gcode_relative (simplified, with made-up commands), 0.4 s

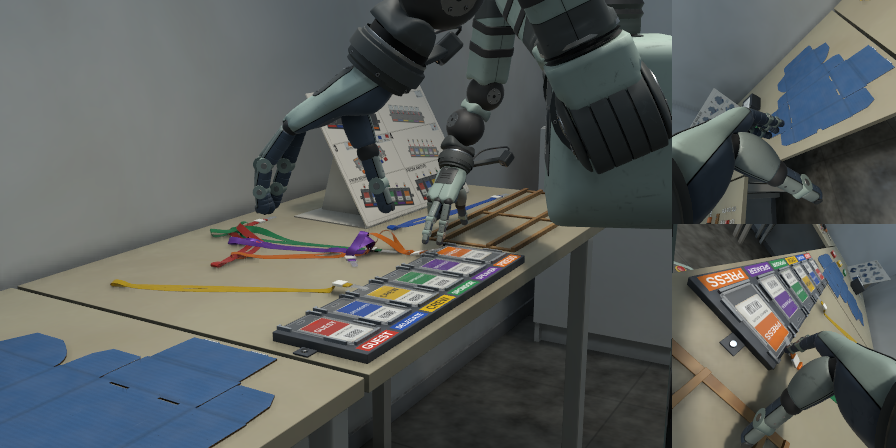R 281 -367 33, -3 -5 -100, 37 93 -5, 81, tips 11 -23 97, 15 87 105, 4 120 94, -8 34 55. L 327 456 271, 0 0 -100, -100 0 0, 81, tips 13 10 103, 18 -89 104, 3 -90 105, -11 -90 102. Base. Camera 173 1155 427, 20 -95 -24, -98 -20 -2

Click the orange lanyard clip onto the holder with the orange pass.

T1 G91 G1 X0.0 Y0.5 Z-3.7
